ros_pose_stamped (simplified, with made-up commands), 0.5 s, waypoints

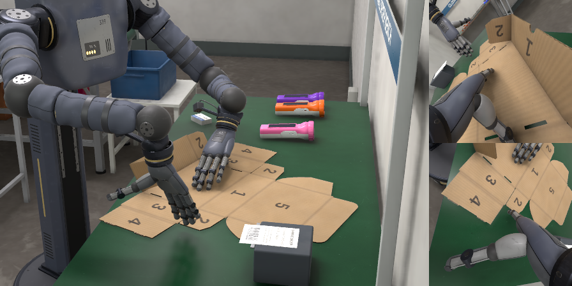R 628 -337 828, 6 -53 -85, 1 85 -53, 96, tips 85 -24 93, 27 143 97, 4 152 104, -17 144 98, -39 126 82. L 502 39 754, 3 -1 -100, -20 98 -1, 96, tips 17 38 104, 25 -139 102, 7 -149 107, -14 -133 108, -36 -120 88. Base. Camera 1453 -1186 1478, -57 73 -37, 79 61 -1
right_pose: {position: {x: 0.6281, y: -0.3367, z: 0.8276}, orientation: {x: -0.004, y: 0.961, z: -0.274, w: 0.028}}
right_gripper: {position: 0.0960}
right_thumb: {thumb_x: 0.0850, thumb_y: -0.0241, thumb_z: 0.0933}
right_index: {index_x: 0.0267, index_y: 0.1431, index_z: 0.0971}
right_middle: {middle_x: 0.0041, middle_y: 0.1521, middle_z: 0.1035}
right_ring: {ring_x: -0.0172, ring_y: 0.1443, ring_z: 0.0977}
right_little: {little_x: -0.0393, little_y: 0.1257, little_z: 0.0822}
left_pose: {position: {x: 0.5024, y: 0.0390, z: 0.7545}, orientation: {x: -0.100, y: 0.995, z: -0.005, w: 0.013}}
left_gripper: {position: 0.0960}
left_thumb: {thumb_x: 0.0166, thumb_y: 0.0378, thumb_z: 0.1044}
left_index: {index_x: 0.0253, index_y: -0.1394, index_z: 0.1019}
left_middle: {middle_x: 0.0067, middle_y: -0.1487, middle_z: 0.1070}
left_ring: {ring_x: -0.0136, ring_y: -0.1332, ring_z: 0.1077}
left_little: {little_x: -0.0362, little_y: -0.1203, little_z: 0.0884}
base: {forward: 0.0000, left: 0.0000, turn_left: 0.000}

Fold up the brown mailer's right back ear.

right_pose: {position: {x: 0.6298, y: -0.3196, z: 0.7991}, orientation: {x: -0.004, y: 0.961, z: -0.274, w: 0.028}}
right_thumb: {thumb_x: 0.1015, thumb_y: -0.0202, thumb_z: 0.0745}
right_index: {index_x: 0.0266, index_y: 0.1432, index_z: 0.0970}
right_middle: {middle_x: 0.0044, middle_y: 0.1541, middle_z: 0.1003}
right_ring: {ring_x: -0.0172, ring_y: 0.1444, ring_z: 0.0976}
right_little: {little_x: -0.0394, little_y: 0.1254, little_z: 0.0822}
left_pose: {position: {x: 0.4990, y: 0.0408, z: 0.7352}, orientation: {x: -0.091, y: 0.996, z: 0.001, w: 0.000}}
left_thumb: {thumb_x: 0.0153, thumb_y: 0.0360, thumb_z: 0.1060}
left_index: {index_x: 0.0254, index_y: -0.1390, index_z: 0.1023}
left_middle: {middle_x: 0.0119, middle_y: -0.1422, middle_z: 0.1126}
left_ring: {ring_x: -0.0147, ring_y: -0.1252, ring_z: 0.1133}
